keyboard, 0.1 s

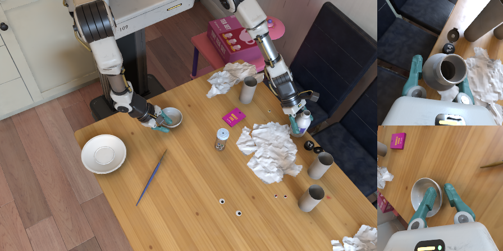R -16 1087 700, 68 73 1, -31 29 -91, 16. L 464 1066 710, 51 68 -52, -71 0 -70, 66. Camera 1121, 5 84 54, 100 -6 0

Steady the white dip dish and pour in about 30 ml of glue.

R> x14 L> x13
